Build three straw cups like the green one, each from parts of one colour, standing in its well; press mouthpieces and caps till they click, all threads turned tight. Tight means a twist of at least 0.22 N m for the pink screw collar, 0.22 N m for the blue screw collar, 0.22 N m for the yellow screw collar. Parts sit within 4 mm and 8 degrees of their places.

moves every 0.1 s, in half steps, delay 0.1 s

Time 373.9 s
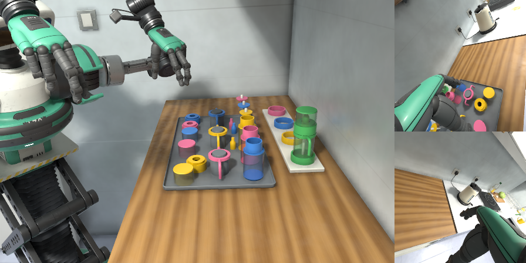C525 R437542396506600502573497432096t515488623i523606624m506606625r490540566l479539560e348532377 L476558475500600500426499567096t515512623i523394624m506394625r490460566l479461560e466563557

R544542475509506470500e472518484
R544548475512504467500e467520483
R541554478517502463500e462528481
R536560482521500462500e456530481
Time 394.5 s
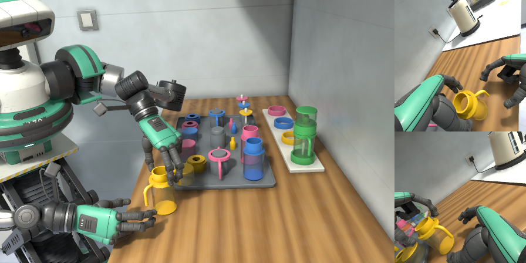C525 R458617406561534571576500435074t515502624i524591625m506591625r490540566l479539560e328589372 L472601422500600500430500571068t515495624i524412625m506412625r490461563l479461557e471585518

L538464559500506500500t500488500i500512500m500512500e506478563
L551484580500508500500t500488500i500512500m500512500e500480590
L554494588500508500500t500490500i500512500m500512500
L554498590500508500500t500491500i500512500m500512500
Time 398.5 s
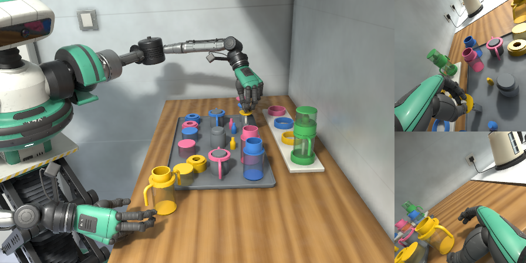C525 R458617406561534571576500435074t515502624i524591625m506591625r490540566l479539560e328588372 L535599520500600500456500590005t515463625i524442625m506443625r490460566l479461560e451557576

Lt501485495i499507498m500506497r500500497l501500497
Lt501489497i499506498m500505498r500500497
L500494500t501493498i499507498m500502499r500500497l501499497
L500468500t501495498i499505498r500500497
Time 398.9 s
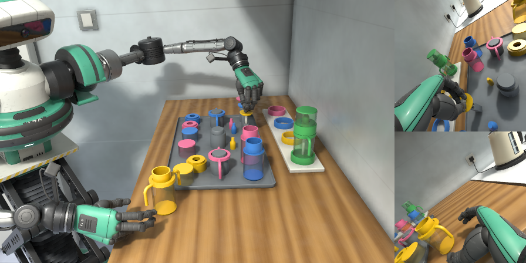C525 R458617406561534571576500435074t515502624i524591625m506591625r490540566l479539560e328588372 L535600520500600500456500590000t515459624i524442626m506446624r490460563l479461557e451557576

L500436500t501497499i499504499m500499501r500500497l500500498
L497410499t501498499i499503499m500498501r500500497l500500498
L493406492t501498500r500499498
L476428466r500498500l500499500
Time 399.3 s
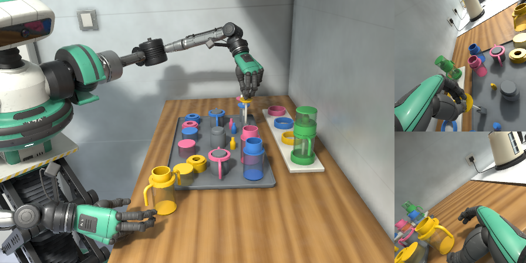C525 R458617406561534571576500435074t515502624i524591625m506591625r490540566l479539560e328588372 L535585520500600500456500590001t515460624i524442626m506445625r490460559l479460554e453558575

L456460434t501499500l500500501
L445478415i499503499r500500502
L442484412l500501501
L442488412t501499499i499502499m500499500r500501502l500500502
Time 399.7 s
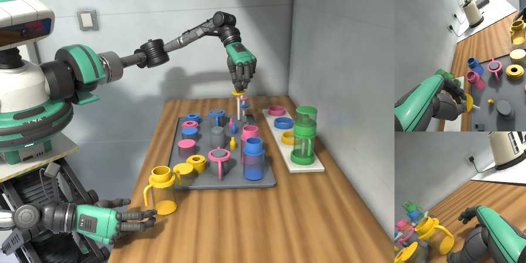C525 R458617406561534571576500435074t515502624i524591625m506591625r490540566l479539560e328589372 L526577506500600500456500590002t515461624i524442626m506445625r490459561l479460555e454559573

L443488413
L442488412t501499500r499500502
L442488412t501495499i500504499m500501500
L442488412t501491497i499506498m500503499r500500499l501500499e531524459
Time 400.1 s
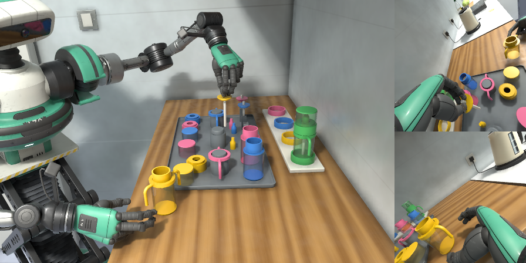C525 R458617406561534571576500435074t515502624i524591625m506591625r490540566l479539560e328588372 L513574487500600500456500590004t515462624i523442625m506444625r490459563l478460556e458562569

L443486413t502487495i499508497m499506497r500500497l501499498e534522449
L443486413t501492497i499506498m500504498e535522440
L442490412t501495499m500501500r500500497l500500498e535518434
L444488411m500499501r500499497l500500498e533516426
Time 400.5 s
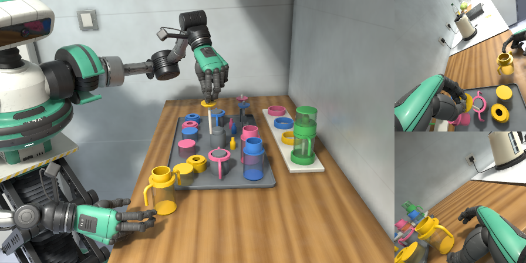C525 R458617406561534571576500435074t515502624i524591625m506591625r490540566l479539560e328588372 L501571468500600500456500590000t515459623i524443625m506447623r490459560l479459555e465568558

L442488412e530514423
L442486412t502497499i499504499m500499500l500499499
L443488413t502498499i499503499m500498500r500499500
L443488413r500500501l501500501
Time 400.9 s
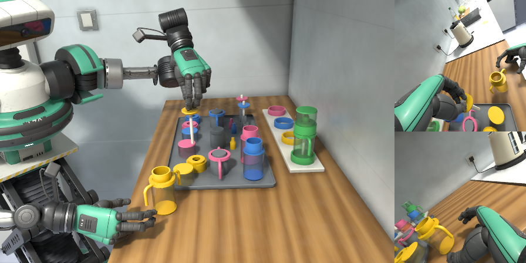C525 R458617406561534571576500435074t515502624i524591625m506591625r490540566l479539560e328588372 L488569449500600500456500590001t515460624i524442625m506446624r490458558l478459553e472570541

L443488413t501499500r500500502l501501502
L443488413498500501500t501498500i499504499
L446490419t502494498i499506498m500502500
L459506440r500499499l500500499
